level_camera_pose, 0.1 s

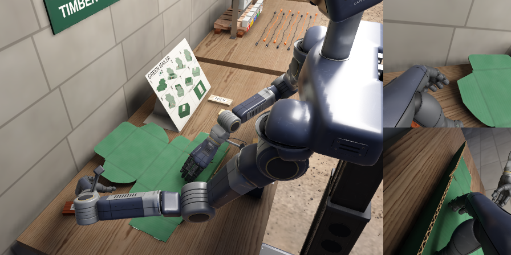R 11 903 847, -38 90 20, -48 -1 -88, 96, tips 15 -11 123, 20 105 124, 4 104 125, -13 105 122, -28 103 103. L -316 834 718, 34 67 66, 89 0 -45, 72, tips 15 -3 125, 21 -91 125, 4 -90 125, -12 -91 121, -28 -93 108. Base. Camera 1767, -1 63 78, 100 1 0
R503726462462590520452499412096t500500500i500500500m500500500r500500500l500500500 L421708430534567566589500455072t500500500i500500500m500500500r500500500l500500500 B500500500

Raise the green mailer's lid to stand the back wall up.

R503730462463591520452500413096i502500500l500499501
